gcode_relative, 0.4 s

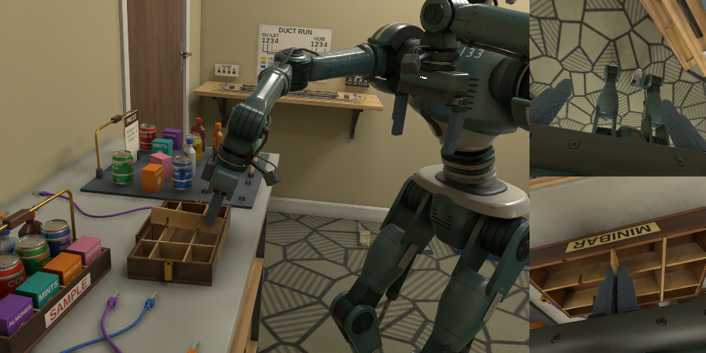R 631 -74 892, 25 -17 -95, 55 83 0, 3. L 321 145 1092, 0 0 -100, 0 -100 0, 110. Base. Camera 984 702 1304, -49 -80 -35, -86 50 6

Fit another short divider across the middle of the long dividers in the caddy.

T1 G91 G1 X1.4 Y-0.7 Z-3.0 A1.6 B2.9 C0.1 S0.0
